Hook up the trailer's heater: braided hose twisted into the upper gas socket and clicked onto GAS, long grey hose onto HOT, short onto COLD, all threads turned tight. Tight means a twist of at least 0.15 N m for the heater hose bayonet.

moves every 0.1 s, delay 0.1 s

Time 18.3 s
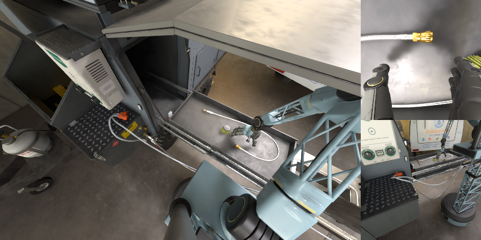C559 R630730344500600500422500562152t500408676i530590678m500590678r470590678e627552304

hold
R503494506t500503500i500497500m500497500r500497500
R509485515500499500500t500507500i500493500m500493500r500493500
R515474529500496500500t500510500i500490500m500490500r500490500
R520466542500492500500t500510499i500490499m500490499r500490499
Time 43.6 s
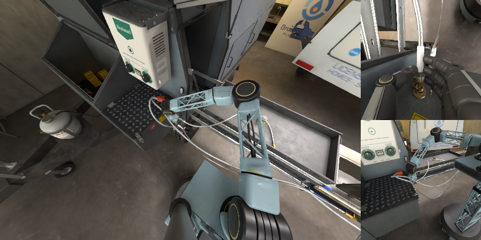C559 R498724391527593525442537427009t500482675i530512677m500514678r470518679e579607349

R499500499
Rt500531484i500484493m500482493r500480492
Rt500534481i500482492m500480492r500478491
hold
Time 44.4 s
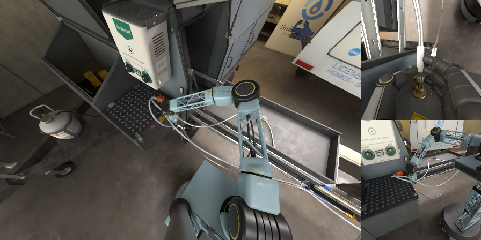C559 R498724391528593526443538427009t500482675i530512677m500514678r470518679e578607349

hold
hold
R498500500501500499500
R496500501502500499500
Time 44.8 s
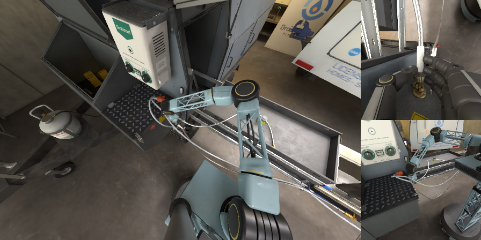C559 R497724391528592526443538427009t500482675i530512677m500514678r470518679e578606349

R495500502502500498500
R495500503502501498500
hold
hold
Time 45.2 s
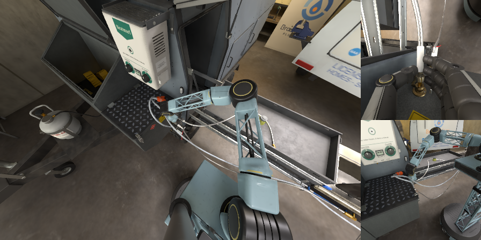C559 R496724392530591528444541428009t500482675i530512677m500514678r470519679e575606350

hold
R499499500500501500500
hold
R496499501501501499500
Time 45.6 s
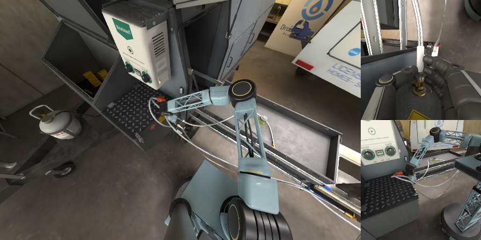C559 R496724392530591529444541428009t500482675i530512677m500514678r470519679e574606350

R494499503503501498500
R492500504e487504502
R493500504e490506502
R496501505500501499500
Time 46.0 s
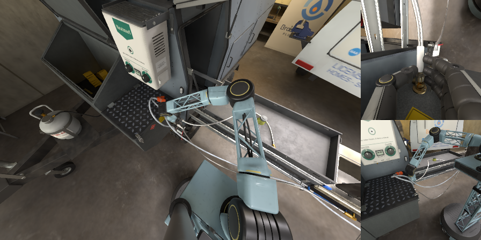C559 R494724393531590531445544429009t500482674i530514677m500514678r470518679e572606350

hold
R496500505497500501500
R497500506494500504500
R497500506491500506500
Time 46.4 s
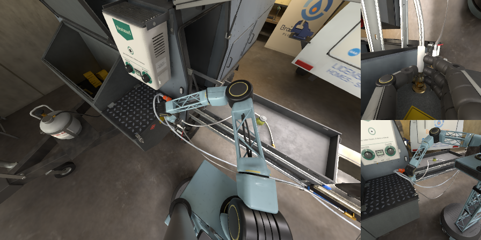C559 R494724393531590531444544429009t500482674i530513677m500514678r470518679e571608351

R497499507489501507500
R497499507
hold
hold
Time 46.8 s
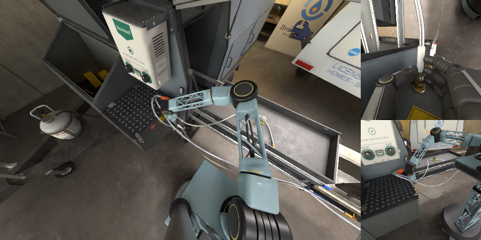C559 R494724393524593527442536427009t500482674i530514677m500514678r470518679e576608350

hold
hold
hold
hold
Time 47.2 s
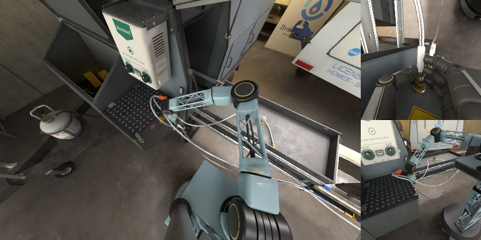C559 R494724393524593526442535427009t500482674i530513677m500514678r470518679e577608350

hold
hold
R496500506493501500500t500522490i500488496m500488495r500487495
Rt500504498i500498499m500498499r500498499
Rt500499500i500500501m500501500r500501500
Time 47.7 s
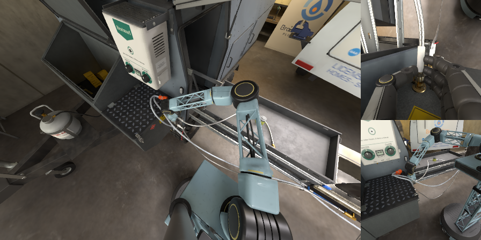C559 R494724393523594526442535426009t500482674i530514677m500514678r470518679e577608350

Ri500501500
Rt500499500m500501500r500501500
Ri500500499r500501500
Rt500496500i500503500m500504500r500504500
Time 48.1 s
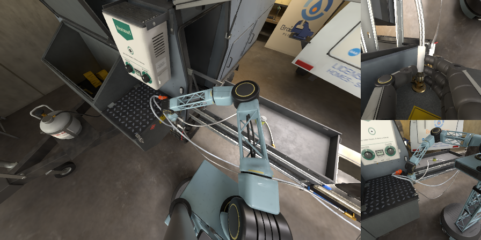C559 R494724393522594526443534425013t500480674i530516678m500516678r470520679e578608350

Rt500493500i500508500m500509499r500506499
Rt500492501i500509500m500509499r500504499
R498499504t500493501i500505500m500506500
R500499503496503498500t500498501i500502501m500501501
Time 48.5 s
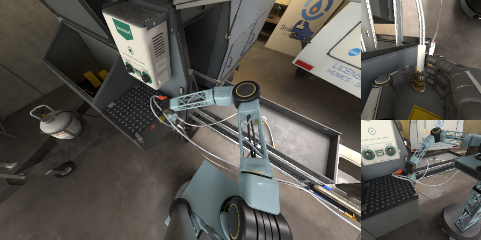C559 R493724393521594526443533425026t500474675i530523677m500523677r470524678e579608349

R506500499500501501500t500501501e511502498
R512502494505498505500t500503500e526502495
R519504488511495510500r500499500e543501490
R520505485515492513500e551500486
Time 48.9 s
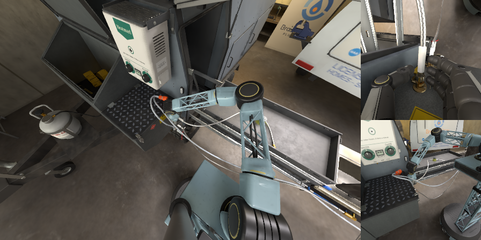C559 R497725392516593532443535426029t500472676i530525678m500525678r470525678e589608347

R517505485516491514500t500501500e551499484
R515504487516491514500e546503484
R512503489516490514500e548515482
R510503490516490514500
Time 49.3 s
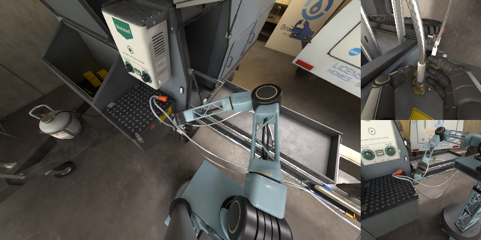C559 R502726388497586551444541428028t500473676i530525678m500524678r470524678e603608342

R507503493515491513500
R505501495512493511500
R502500497508495506500
hold
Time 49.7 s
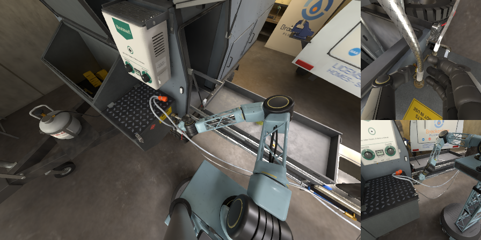C559 R504726386477572565445546430027t500474676i530525678m500524678r470524678e620619335

hold
hold
hold
hold
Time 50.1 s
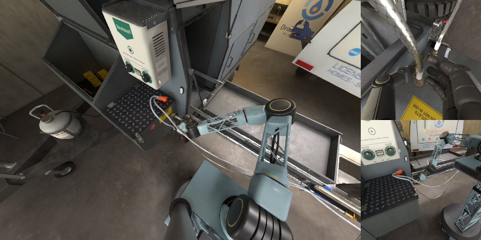C559 R505726386475570567446548430027t500474676i530525678m500524678r470524678e622621333

hold
hold
hold
Rt500502500i500497500m500497500r500498500
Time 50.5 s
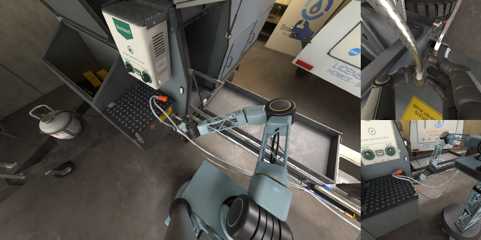C559 R505726386475570567446547430027t500474676i530525678m500524678r470524678e622621333

Rt500505500i500494500m500495500r500495500
Rm500495500r500495500
Rt500505500i500494500m500495500r500495500
Rt500504500i500494500m500495500r500495500
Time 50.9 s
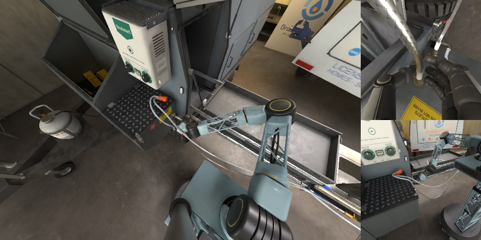C559 R505726386475570567446547430019t500478676i530519678m500520678r470520678e622621333

Rt500499500i500494500m500494500r500495500
Rt500499500i500494500m500494500r500495500
Ri500494500m500494500r500495500
Ri500494500m500499500r500495500
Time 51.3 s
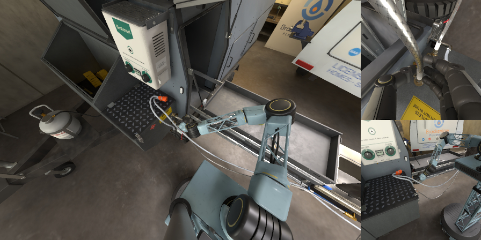C559 R505726386475570567446547430013t500478676i530513678m500515679r470515678e622621333

Ri500494500m500500499r500495500
Ri500494500r500495500
Rt500502499i500498499m500497499r500498499
Rt500517494i500492496m500489497r500491496
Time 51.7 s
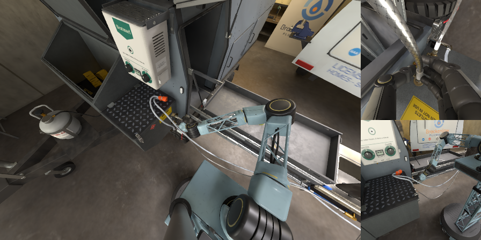C559 R505726386475570567446547430013t500477676i530506679m500514678r470510679e622621333

Rt500530486i500486492m500482493r500484492
Rt500536480i500483491m500478490r500481490
Ri500489494
R499500499499501501500m500477490r500480491
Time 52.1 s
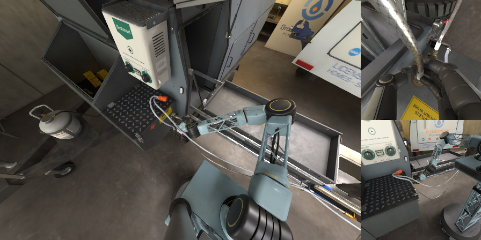C559 R505726386474570567447548430008t500482675i530493672m500513678r470509678e622621333

R500499499496501503500
R500499499492501506500
R501499500489501508500
R502498500486501510500
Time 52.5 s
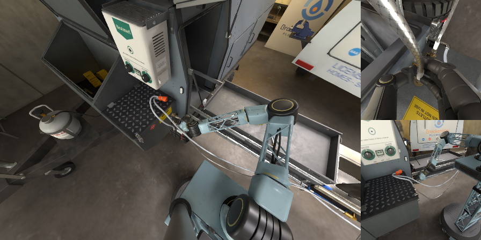C559 R505726386471572563445542428007t500482675i530491671m500513678r470509678e624619332

R502498500485501511500
R502498500485501511500
R503498500485501511500
R503498500485501511500
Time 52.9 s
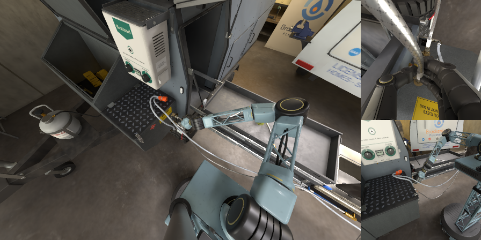C559 R505726386459578547440516421007t500482675i530492671m500513679r470509678e629611328

R504498500484501511500
R504498500484501510500
R504499499486501509500
R504498500489501508500
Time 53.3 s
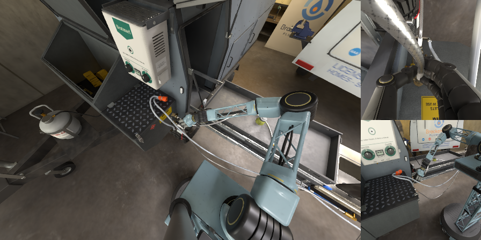C559 R505726386448579533440494420007t500482675i530492671m500513679r470509678e626601329

R504498500493501505500
hold
hold
Rt500533481r500479490
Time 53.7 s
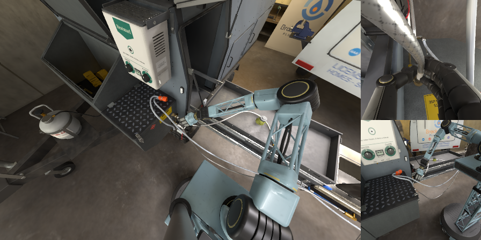C559 R505726386441577526441481422007t500482674i530492671m500513679r470509678e618590331

Rt500528485i500501500m500482491r500484492
Rt500512495i500515505m500495496r500498497
Rt500496501i500528507m500508499r500512500
R502498499t500491501i500529506m500510499r500514500
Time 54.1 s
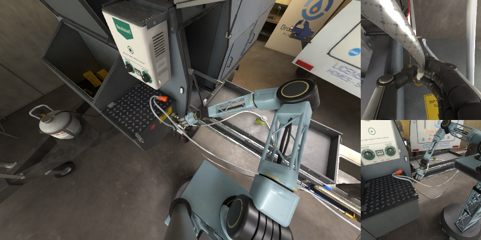C559 R505726386441577526441481422008t500482674i530495672m500514679r470510678e618590331

Rt500490502m500510500r500515501
Rt500492501m500506500r500507500
R500500500t500497500i500503500m500502500r500502500
Rm500499500
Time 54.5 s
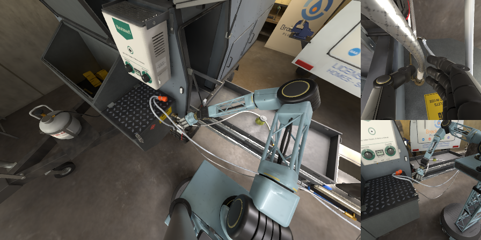C559 R506725386442577526440481422028t500474676i530523678m500525678r470525678e618590331

R499500499503500497500
R499500499507500494500e531539491
R499501498512500491500
R500500498517500488500
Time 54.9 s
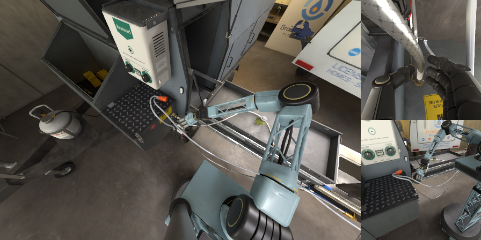C559 R505726386445579529440487421027t500473676i530524678m500524678r470525678e623596330

R498500498519501487500
R498499499520501486500
R498500499520501486500
R499500499520500486500
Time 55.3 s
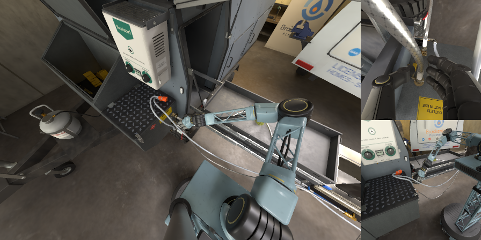C559 R506726386459578547440515422027t500473676i530524678m500524678r470525678e631615327

R498501498517500488500
R498501498514501490500
R499501498509501494500
R498501498504500497500
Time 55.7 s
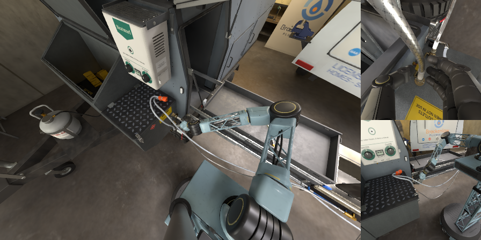C559 R505726386473571566445545429027t500473676i530524678m500524678r470525678e625623332

hold
hold
hold
hold
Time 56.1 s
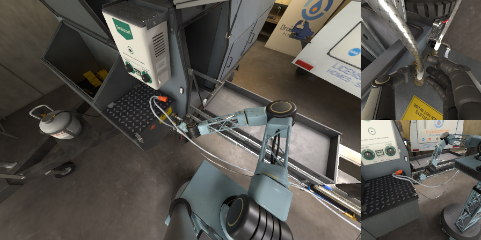C559 R505726386474570567446547430027t500473676i530524678m500524678r470525678e624623332

hold
hold
hold
Rt500502500i500498500m500498500r500498500
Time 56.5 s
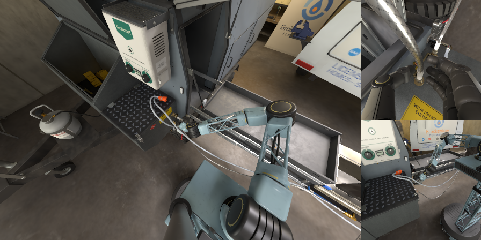C559 R505726386474570567446547430027t500473676i530524678m500524678r470525678e624623332

Rt500504500i500495500m500495500r500496500
Rr500496500
Rt500504500i500495500m500495500r500496500
Rt500504500i500495500m500495500r500496500
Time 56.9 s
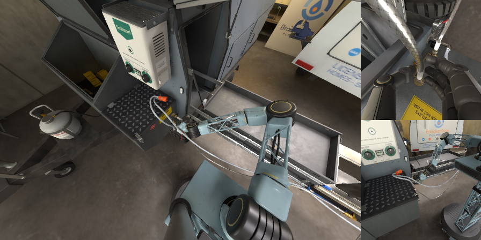C559 R505726386474570567446547430019t500477675i530519678m500519678r470521678e624623332

Rt500504500i500495500m500495500r500496500
Rt500504500i500495500m500495500r500496500
Rt500499500i500495500m500495500r500496500
Ri500495500m500500499r500496500
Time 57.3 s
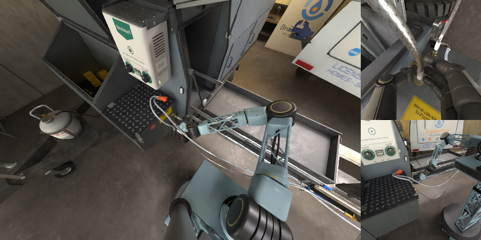C559 R505726386474570567446547430013t500479676i530513678m500515679r470516678e624623332

Ri500495500m500501499r500496500
Ri500495500r500495500
Ri500495500r500495500
Ri500495500r500495500
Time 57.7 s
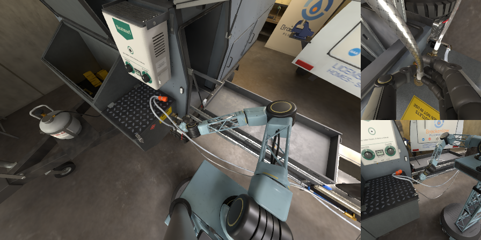C559 R505726386474570567446547430015t500478676i530508678m500516678r470511678e624623332

Rt500501500i500497500r500499500
Rt500505499i500499499m500498500r500498499
Ri500499499m500497500
Rt500506499i500499499r500497499
Rt500506498i500498499m500496499r500496499
Rt500507498r500495498
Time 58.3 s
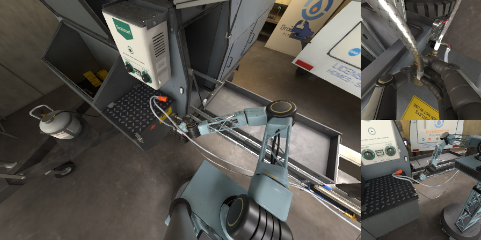C559 R505726386474570567446547430012t500480676i530504677m500515678r470510678e624623332

R500499500497500503500i500497499m500495498
R501499501493500506500t500508497r500495498
R502499501488500508500t500509497m500494498r500495498
R502499501486500510500i500498500r500494498
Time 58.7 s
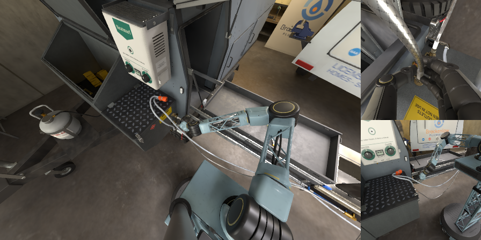C559 R505726386470572562444540427011t500481676i530502676m500515678r470510678e626622331

R501499501485500511500t500509496i500498499m500493497r500493497
R502499501485500511500t500510496m500492497r500492497
R502499501485500511500t500511496i500498499e505480495
R502500501485500511500t500511496r500491497
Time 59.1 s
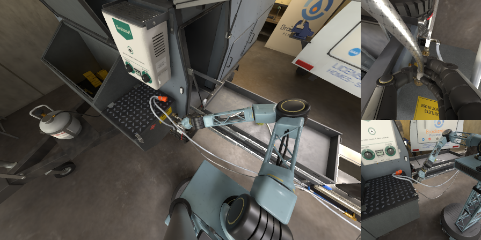C559 R505726386459578547440516422010t500481675i530500675m500515678r470510678e630616328

R502500501485500511500t500512496m500491497
R503500500485500511500
R502500500485500510500t500513495i500498500m500490496r500489496
R502499501488500508500
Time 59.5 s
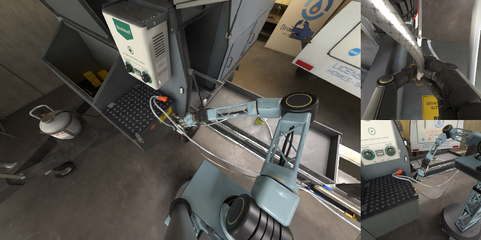C559 R505726386447578532439491421010t500482675i530498675m500515679r470510679e629605328

R502499501493501505500t500515494i500497499m500489495r500487495
hold
Rt500516493m500488495r500487494
R500499500
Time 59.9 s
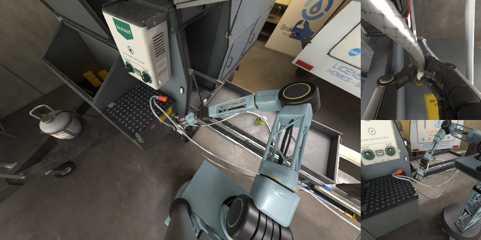C559 R505726386442577526440481422009t500482675i530496675m500515679r470510679e620592331

Ri500499499
Rt500507498m500494498r500494498
Rt500499500i500501500m500501500r500500501
Rr500501500
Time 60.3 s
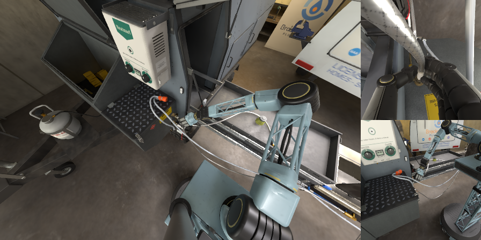C559 R505726386442577526440481422010t500482675i530495674m500516679r470511679e619592331

Rt500499500i500502501m500501500
Rr500501499
Rt500498500i500503501m500501500r500502500
Rt500494500i500509501m500505499r500507500
Rt500489500i500517502m500508499r500512500
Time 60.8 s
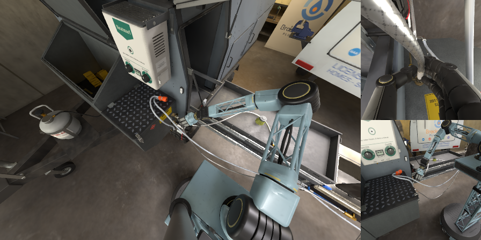C559 R506726386442577526440481423015t500479676i530498675m500518679r470513679e619592331

Rt500491500i500521502r500511499
Rt500495500i500518502m500503500r500506499
Rt500499500i500512502
Rt500502500i500506501
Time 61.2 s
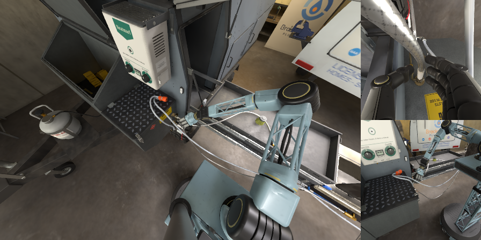C559 R506726386442577526440481423031t500471676i530521678m500525678r470524678e619592331

R500501498503499497500t500503500
R500501498507499494500
R499500498512500491500
R499499499517501488500
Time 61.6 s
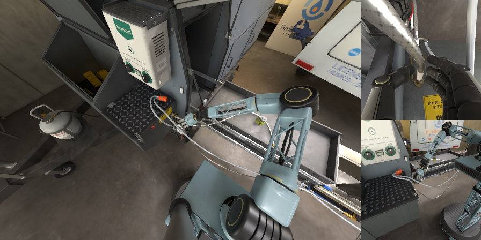C559 R506726386448579532439492421028t500473676i530524678m500524678r470524678e627603328

R498499499520501487500
R498499499520500486500
R498500498520500486500
R498500499519501486500
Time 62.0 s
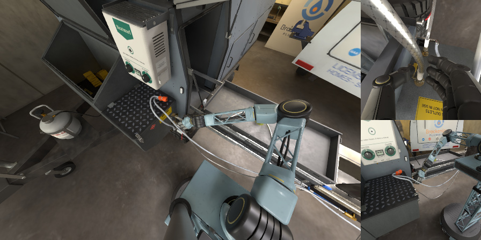C559 R506726386461578549441520422028t500473676i530524678m500524678r470524678e631616327

R498502498517501488500
R498501498514500490500
R498501498510500493500
hold
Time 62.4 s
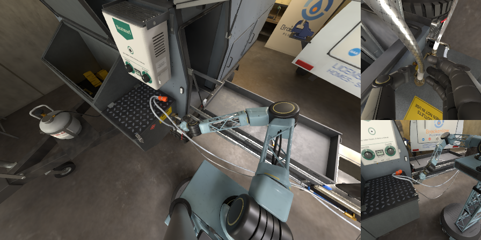C559 R505726386474570566446546430028t500473676i530524678m500524678r470524678e625624331

hold
hold
hold
Ri500499500m500499500
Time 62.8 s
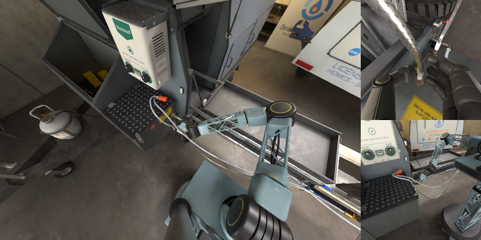C559 R505726386474570567446547430028t500473676i530524678m500524678r470524678e624624332

Rt500504500i500496500m500495500r500496500
Rt500505500i500495500m500494500
Rt500505500i500495500m500494500r500496500
Rt500505500i500495500m500494500r500496500
